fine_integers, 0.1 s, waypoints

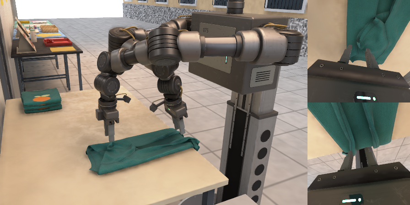R 270 -6 66, -27 1 -96, -5 -100 1, 36. L 557 -61 73, 0 0 -100, 1 100 0, 40. Base. Camera 831 863 583, -42 -83 -36, -90 45 1
27013,-620,6570,-31115,730,4256,3559,55668,-6087,7311,104,31404,-16,4045,0,0,0

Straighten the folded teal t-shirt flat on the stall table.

31978,-6646,8023,-31157,3138,3255,4458,57065,-1324,8485,-2906,31249,0,4570,0,0,-2
